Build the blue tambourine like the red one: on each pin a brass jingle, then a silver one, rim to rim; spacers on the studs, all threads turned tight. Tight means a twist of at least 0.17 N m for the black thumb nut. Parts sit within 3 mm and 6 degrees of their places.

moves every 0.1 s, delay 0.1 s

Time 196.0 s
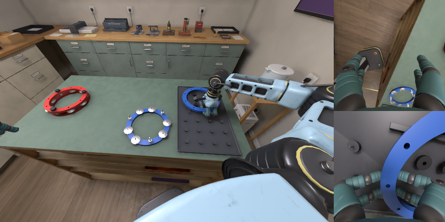C549 R555623355500600501487499599019t519483607i519519608m481518608r481483608e607554299 L380575282500600500477500597112t519566631i519434631m481434631r481566631e376538207 E474549

R498470498503501501500
R484462491502505501500
R466458483501510500500
R445467472501513500500
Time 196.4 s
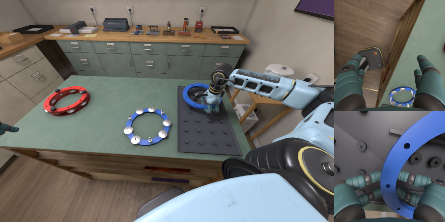C549 R553614354499600504489496599019t519483607i519519608m481518608r481483608e608553298 L380575282500600500477500597112t519566631i519434631m481434631r481566631e376538207 E474549

R431480465501515500500e475487532 Le500499501
R423491460500516500500e465485540
R420497458500516500500t500512492e457482544
R419499458500516500500e448483546
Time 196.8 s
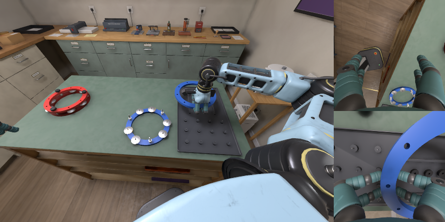C549 R533607344501600505506495600019t519483607i519519608m481518608r481483607e599549309 L380575282500600500477500597112t519566631i519434631m481434631r481566631e376538207 E474549

R419500458500516501500e437483545
R419500458500516501500
R419500459500516501500
R419500460500516501500
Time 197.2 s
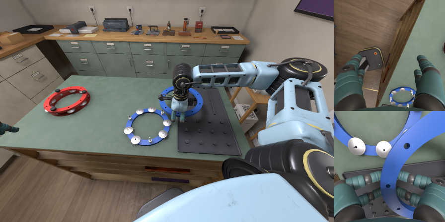C549 R507607332502600505523495597019t519483607i519519608m481518608r481483607e579544323 L380575282500600500477500597112t519566631i519434631m481434631r481566631e377538207 E474549

R420500461500516501500
R428500465500514502500e422492513
R439501470500512502500e433495506
R454501477500509502500
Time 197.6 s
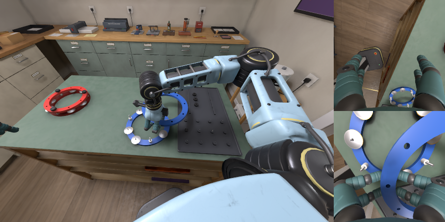C549 R484607321503600504538495592019t519483607i519519608m481518608r481483607e555542329 L380575281500600500477500597112t519566631i519434631m481434631r481566631e377538207 E474549

R468502484500506501500
R482502490500504501500
hold
hold
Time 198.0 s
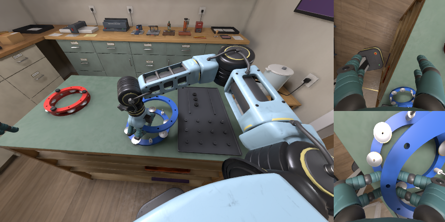C549 R474608317503600504544495590019t519483607i519519608m481518608r481483607e547542329 L380575281500600500477500597112t519566631i519434631m481434631r481566631e377538207 E474549

hold
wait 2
R501499500501500500500t500512493i500479482m500479481
R497501497
R490505493
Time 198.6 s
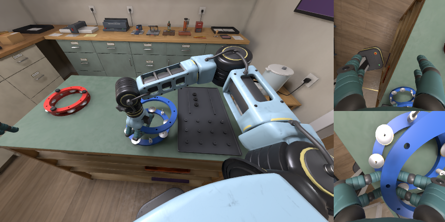C549 R473608316502600504545496589019t519483607i519519608m481518608r481483607e546542329 L380575281500600500477500597112t519566631i519434631m481434631r481566631e377538207 E474549

R482508489500499499500
R478511486
R480512487
R487513491
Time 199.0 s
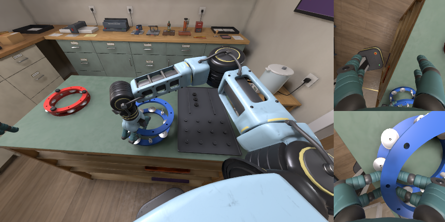C549 R468610314503600504545495589019t519483607i519519608m481518608r481483607e540543329 L380575281500600500477500597112t519566631i519434631m481434631r481566631e377538207 E474549

R495511495
hold
hold
hold
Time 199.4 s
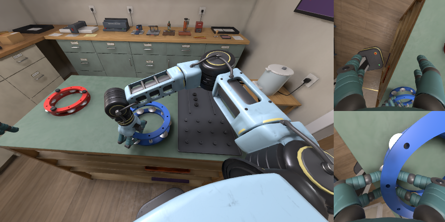C549 R465614312503600504544495590019t519483607i519519608m481518608r481483607e536545328 L380575281500600500477500597112t519566631i519434631m481434631r481566631e377538207 E474549

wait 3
R502499500
hold
R502499500
hold
hold
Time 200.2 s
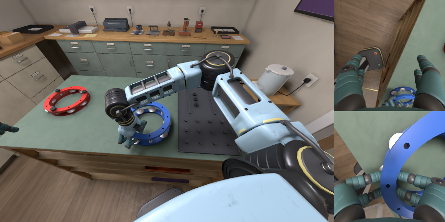C549 R465614312503600504544495590019t519483607i519519608m481518608r481483607e536545328 L380575281500600500477500597112t519566631i519434631m481434631r481566631e377538207 E474549

hold
R502500500
R502502500
R502504499
R501506499
R501507499
R501507500
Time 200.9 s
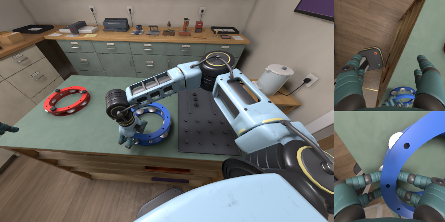C549 R465615312503600504544495590019t519483607i519519608m481518608r481483607e536545329 L380575281500600500477500597112t519566631i519434631m481434631r481566631e377538207 E474549

R501507500
R502507500
R502508499
R501507499
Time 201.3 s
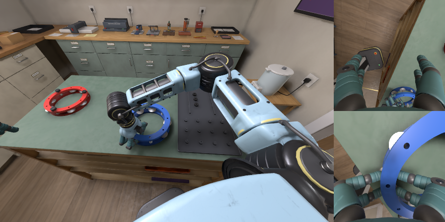C549 R465618312503600504544495590019t519483607i519519608m481518608r481483607e536547329 L380575281500600500477500597112t519566631i519434631m481434631r481566631e377538207 E474549

R501507499m500479480r500519486
R501507500
hold
hold
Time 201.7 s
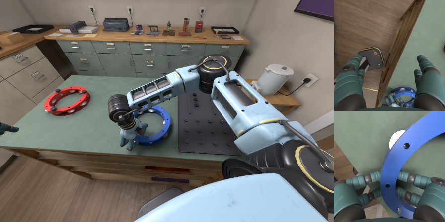C549 R465620312503600504544495590019t519483607i519519608m481518608r481483608e536548329 L380575281500600500477500597112t519566631i519434631m481434631r481566631e377538207 E474549

hold
hold
R501500499t500510494i500482485m500481483r500517488
Rt500504498i500491495m500491494r500508496
R501499499t500499500i500501500m500501500r500499500
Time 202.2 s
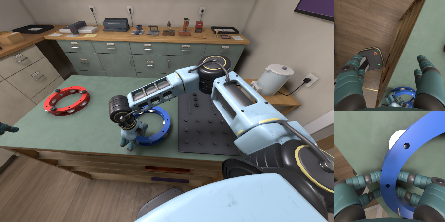C549 R465621312503600504544495590019t519483607i519519608m481518608r481483608e536548329 L380575281500600500477500597112t519566631i519434631m481434631r481566631e377538207 E474549

Rt500497500i500503500m500503500r500497500
Rt500496500i500504500m500504500r500496500
Rt500492503i500507503m500507503r500492503
Rt500492504i500507504m500508503r500492504
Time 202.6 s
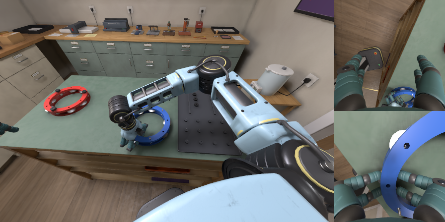C549 R465621312503600504544495590027t519479608i519522609m481522609r481479608e535548329 L380575282500600500477500597112t519566631i519434631m481434631r481566631e377538207 E474549

Rt500495503i500505502m500505502r500494503
Ri500502501m500502501
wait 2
R502498500
R502496500
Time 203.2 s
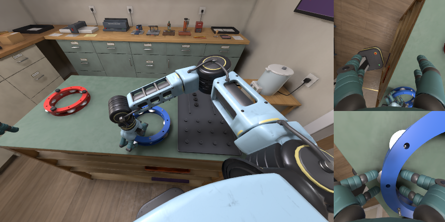C549 R465621312503600504544495590038t519473611i519527612m481527611r481473611e536548329 L380575282500600500477500597112t519566631i519434631m481434631r481566631e377538207 E474549

R501489500
R501481499
R501472499
R501465499
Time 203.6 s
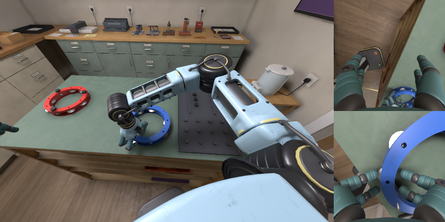C549 R465617312503600504544495590038t519473611i519527612m481527611r481473611e536547329 L380575282500600500477500597112t519566631i519434631m481434631r481566631e377538207 E474549

R501462499
R501460499
R502469500
R502480500
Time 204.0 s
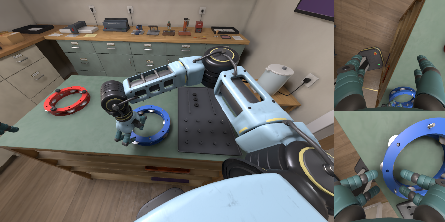C549 R465605312503600504544495590038t519473611i519527612m481527611r481473611e537541328 L380575282500600500477500597112t519566631i519434631m481434631r481566631e377538207 E474549

R501491500499500500500
hold
R501499500
hold
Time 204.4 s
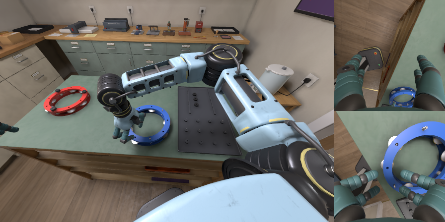C549 R465603312503600503544496590038t519473611i519527612m481527611r481473611e538540328 L380575282500600500477500597112t519566631i519434631m481434631r481566631e377538207 E474549

hold
Rt500496505i500503505m500503505r500496505
Rt500486514i500514514m500514514r500486514
Rt500473519i500528519m500528519r500472519
Rt500470515i500532515m500533515r500468515
Rt500475506i500522508m500523508r500478508
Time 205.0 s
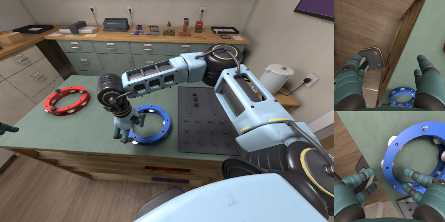C549 R465603312503600503544496590075t519453628i519545627m481545627r481455627e538540328 L380575282500600500477500597112t519566631i519434631m481434631r481566631e377538207 E474549

Rt500486501i500516502m500516502r500484502
Ri500508500
hold
Rt500503500i500497500m500497500r500503500
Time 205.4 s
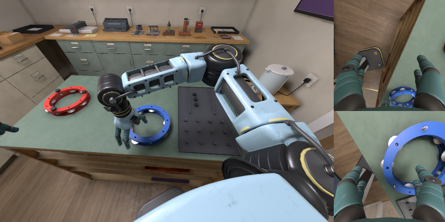C549 R465603312503600503544496590112t519434631i519565632m481565631r481435631e538540328 L380575282500600500477500597112t519566631i519434631m481434631r481566631e377538207 E474549

R508500503t500512500i500488500m500488500r500512500
R516500509t500512500
R529500517t500511499i500490499m500490499r500510499
R539500525500500501500t500511499i500490499m500490499r500510499e542499504
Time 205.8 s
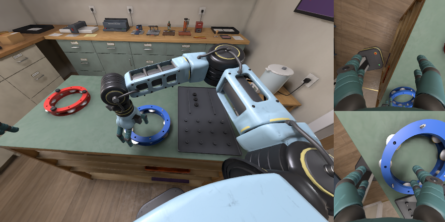C549 R469603314503600503544496590092t519446631i519555632m481555632r481445631e542541329 L380575282500600500477500597112t519566631i519434631m481434631r481566631e377538207 E474549

R547500530t500512500i500490500m500490500r500511500
R550500532t500513500i500489500m500489500r500512500
R552501532499500500500t500513500i500488500m500488500r500512500
R552501532t500512500i500489500m500489500r500512500 L502499500
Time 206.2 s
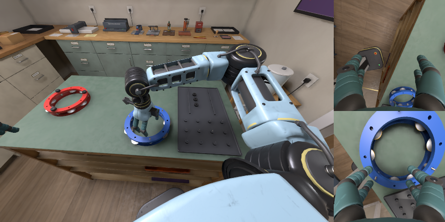C549 R483603324501600503544497590065t519461631i519543631m481543631r481458631e558541329 L380576281500600500477500597112t519566631i519434631m481434631r481566631e377538207 E474549

R552501532t500512500i500489500m500489500r500512500 L510502506500501500500
R552500532t500511500i500488500m500488500r500512500 L521505515500503499500
R552500532500500500500t500505500i500488500m500488500r500512500 L537510529501506497500
R552501533t500504500i500495500m500495500r500505500 L552514542501509496500
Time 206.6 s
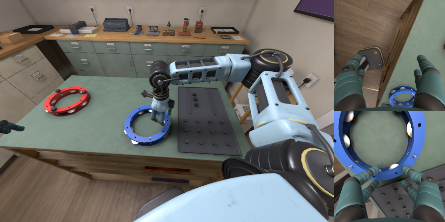C549 R499603334501600502544497590039t519474631i519530631m481530631r481471631e575544325 L385577285501600500480500598112t519566631i519434631m481434631r481566631e377537211 E474549

R552501533i500494500m500494500r500505500 L562518550501511495500
R552501533t500506499i500492498m500492498r500508498 L568520554501512495500e513489560
R551500532499501500500t500501500i500497500m500497500r500502500e534504480 L570521555501512494500e518490563
R551500532i500499500m500499500 L570521555502511494500
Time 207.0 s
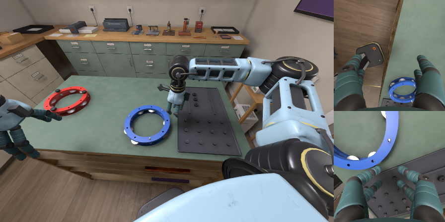C549 R515604344501600502544498590028t519478630i519523631m481523631r481478631e587546319 L404582301506600500491501600112t519566631i519434631m481434631r481566631e380533228 E474549

R551500532 L570520554501511494500
R551500532r500499500 L570520555501511494500
R551501532 L570520555501512494500
R551501532500500500500 L570521555501512494500
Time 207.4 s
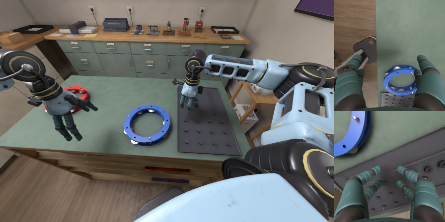C549 R530604354500600501545499589031t519476631i519524631m481524631r481476631e595548313 L426589318512599498504502600112t519566631i519434631m481434631r481566631e390533248 E474549

R550505531 L570525554501512494500
R548510530 L567529552501511494500
R538516523 L554533541501510495500
R526519515 L536534528502508496500
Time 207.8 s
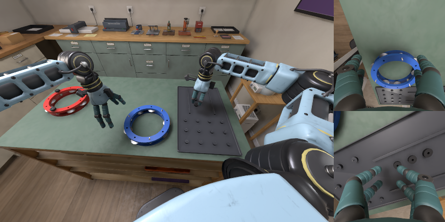C549 R544606363500600500545500589031t519476631i519524631m481524631r481476631e599549309 L444596333516599496515502599112t519566631i519434631m481434631r481566631e402537263 E474549

R513516507 L519527514502505497500
hold
R501503499500500500500
hold
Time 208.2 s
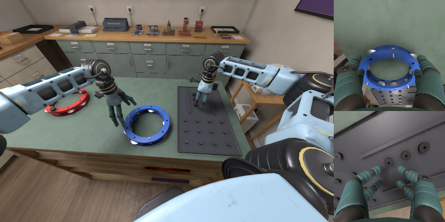C549 R549611366500600501545499589031t519476631i519524631m481524631r481476631e600551308 L451604338519598496520500598112t519566631i519434631m481434631r481566631e410544270 E474549

hold
hold
R499499499
hold
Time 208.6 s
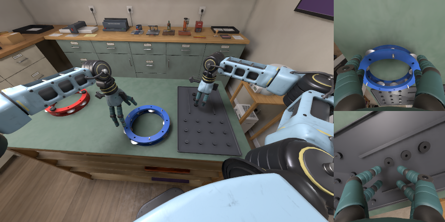C549 R549611366500600500545500589031t519476631i519524631m481524631r481476631e600551308 L451604338519598496520500598112t519566631i519434631m481434631r481566631e410544270 E474549

hold
L498499498
L497499498
hold
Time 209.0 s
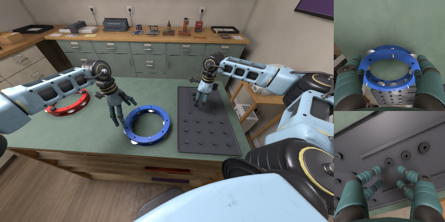C549 R549611366500600500545500589031t519476631i519524631m481524631r481476631e600551308 L451604338519598496520500598112t519566631i519434631m481434631r481566631e410544270 E474549

hold
hold
hold
R499510498 L500511498
R498519498 L501521498
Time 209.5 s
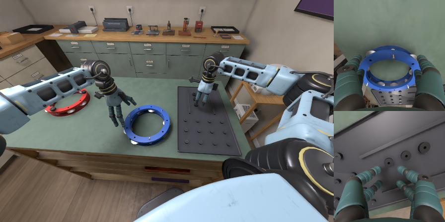C549 R549611366500600500545500589031t519476631i519524631m481524631r481476631e600551308 L450604338519598496520500598112t519566631i519434631m481434631r481566631e410544270 E474549

R498526499 L501527498
R498525499 L500524498
R499517499 L500520498
R499509498 L499515498
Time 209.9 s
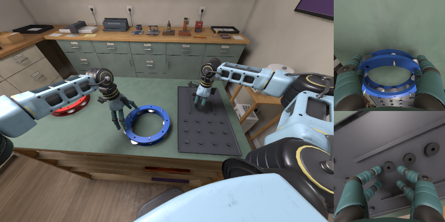C549 R548618366500600500545500589031t519476631i519524631m481524631r481476631e599552309 L451612338519598496520500598112t519566631i519434631m481434631r481566631e410547270 E474549

hold
L499507498
hold
hold
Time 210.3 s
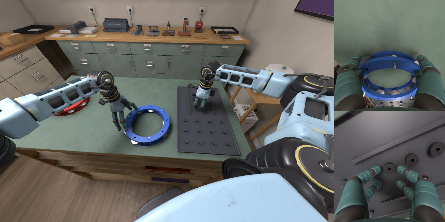C549 R548620366500600500545500589031t519476631i519524631m481524631r481476631e598553310 L451613338520598496520500598112t519566631i519434631m481433631r481567630e410549271 E474549

Lr500498501
Lm500502501
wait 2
R498499499 Lr500497501
Lm500503501
hold
Lm500503502r500497502
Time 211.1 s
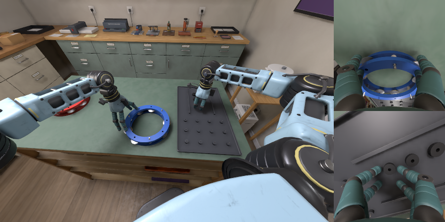C549 R548620366500600500545500589031t519476631i519524631m481524631r481476631e598553310 L451613338520598496520500598112t519566631i519434631m481433630r481567630e410549271 E474549

Lr500496502
Lm500504502
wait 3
L500508499r500495502
L500509499m500505502
hold
R499500500
Lr500495502
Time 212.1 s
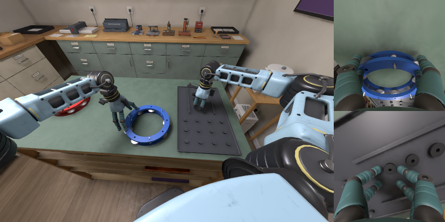C549 R548620366500600500545500589031t519476631i519524631m481524631r481476631e598553310 L451613339521598496520500598112t519566631i519434631m481433631r481567631e410549271 E474549

Lm500506502
hold
Lr500494502
Rt500505500i500495500m500495500r500505500 Lm500507503
L499510498
Ri500495500m500495500
Rt500504500i500495500m500495500r500505500 Lm500508503
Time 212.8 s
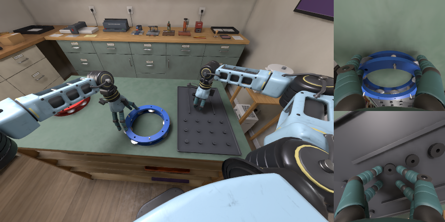C549 R548620367500600500545500589023t519480631i519520631m481520631r481480631e598553310 L451613339521598496520499598112t519566631i519434631m481432630r481567631e410549271 E474549

Rt500502499i500496499m500496499r500503499
Rt500505498i500492497m500492497r500508497 Lm500508503r500493503
Rt500508497i500487495m500489496r500511496 Lm500508503
Rm500490496
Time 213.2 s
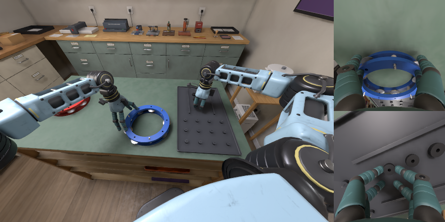C549 R548620367500600500545500589019t519482630i519518631m481514630r481485630e598553310 L450613339521598496520500598112t519566631i519434631m481433631r481567630e410549271 E474549

R499498500t500508498i500487496r500507498 Lm500509503
R499496500m500496499 Lr500492503
R499492500
R499488500
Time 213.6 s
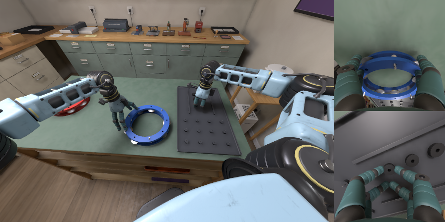C549 R547619367500600500545500589018t519483630i519517631m481507627r481493627e598552310 L450613339521598496520500598112t519566631i519434631m481433631r481567631e410549271 E474549

R499483500 Lr500491503
R499478500
R497465498500493500500e500492499 Lm500510504
R493449496500481499500e499487500
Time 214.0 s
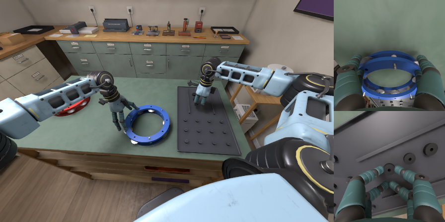C549 R547615367500600500545500589018t519483631i519517631m481507627r481493627e598552310 L450613339521598496520500598112t519566631i519434631m481433630r481567631e410549271 E474549

R483443488500469499500 Lr500490504
R468451474500461499500
R453468462500458499500 Lm500511504
R443483453499457500500
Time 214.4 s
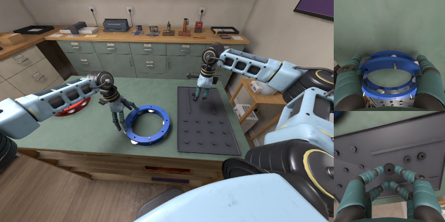C549 R542598362500600501515499599018t519483631i519517631m481507627r481492627e597548311 L450613339521598496520500598112t519566631i519434631m481433631r481567631e410549271 E474549

R439494449499457500500 Lm500511504
R436499447499457500500e475490519 Lr500489504
R435500447499457500500
R434500446499457500500 Lm500512504
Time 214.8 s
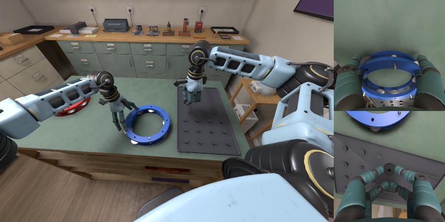C549 R526596349500600501475499597018t519483631i519517631m481507627r481492627e593546314 L450613339521598496520500598112t519566631i519434631m481433631r481567631e410549271 E474549

R433501445499457500500
R432501445499457500500 Lr500488504
R431502444499457500500e440487524
R431501443499456500500
